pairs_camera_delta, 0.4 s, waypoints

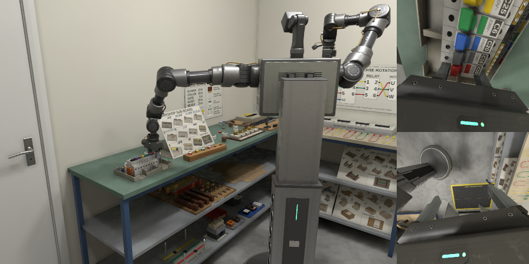R 768 -374 1806, 1 97 25, 52 -22 83, 110. L -256 164 1735, 0 97 25, -76 -16 62, 49. Base. Camera 635, -1 -97 -25

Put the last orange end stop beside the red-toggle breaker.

R: position x=+2 y=+1 z=+0 | L: position x=+1 y=-18 z=-6 rotation rx=+0.2 ry=+0.1 rz=-0.1 grip=+14 | base forward=+0 left=+0 turn_left=+0.0
